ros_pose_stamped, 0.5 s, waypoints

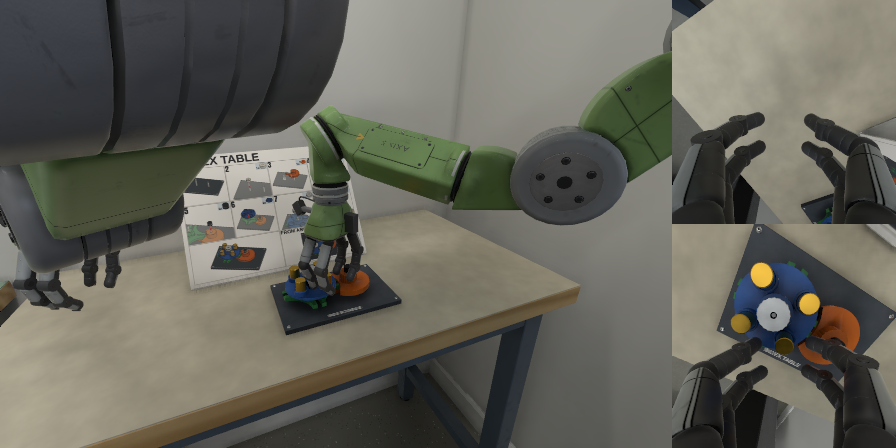R 396 -48 879, -1 1 -100, 29 -96 -2, 48, tips 19 -32 147, 18 32 147, -18 28 146, -18 -28 146. L 542 322 923, 0 0 -100, 74 -67 0, 43, tips 18 30 146, 18 -30 146, -18 -30 146, -18 30 146. Base. Camera -24 217 1183, 78 -51 -37, -56 -83 -3
right_pose: {position: {x: 0.3956, y: -0.0478, z: 0.8787}, orientation: {x: -0.989, y: -0.145, z: 0.001, w: 0.007}}
right_gripper: {position: 0.0475}
right_thumb: {thumb_x: 0.0187, thumb_y: -0.0316, thumb_z: 0.1469}
right_index: {index_x: 0.0184, index_y: 0.0319, index_z: 0.1467}
right_middle: {middle_x: -0.0184, middle_y: 0.0280, middle_z: 0.1462}
right_ring: {ring_x: -0.0184, ring_y: -0.0279, ring_z: 0.1461}
left_pose: {position: {x: 0.5420, y: 0.3218, z: 0.9226}, orientation: {x: 0.914, y: 0.405, z: 0.000, w: 0.001}}
left_gripper: {position: 0.0432}
left_thumb: {thumb_x: 0.0184, thumb_y: 0.0296, thumb_z: 0.1463}
left_index: {index_x: 0.0184, index_y: -0.0295, index_z: 0.1464}
left_middle: {middle_x: -0.0184, middle_y: -0.0295, middle_z: 0.1464}
left_ring: {ring_x: -0.0184, ring_y: 0.0296, ring_z: 0.1464}
base: {forward: 0.0000, left: 0.0000, turn_left: 0.000}

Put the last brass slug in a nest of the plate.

right_pose: {position: {x: 0.3957, y: -0.0483, z: 0.8802}, orientation: {x: -0.989, y: -0.145, z: 0.002, w: 0.007}}
right_gripper: {position: 0.0600}
right_thumb: {thumb_x: 0.0187, thumb_y: -0.0380, thumb_z: 0.1469}
right_index: {index_x: 0.0184, index_y: 0.0379, index_z: 0.1467}
right_middle: {middle_x: -0.0184, middle_y: 0.0369, middle_z: 0.1463}
right_ring: {ring_x: -0.0184, ring_y: -0.0372, ring_z: 0.1461}
left_pose: {position: {x: 0.5420, y: 0.3217, z: 0.9225}, orientation: {x: 0.914, y: 0.405, z: -0.001, w: 0.000}}
left_gripper: {position: 0.0439}
left_index: {index_x: 0.0184, index_y: -0.0298, index_z: 0.1470}
left_middle: {middle_x: -0.0184, middle_y: -0.0298, middle_z: 0.1470}
left_ring: {ring_x: -0.0184, ring_y: 0.0299, ring_z: 0.1470}
base: {forward: -0.0001, left: 0.0001, turn_left: 0.000}
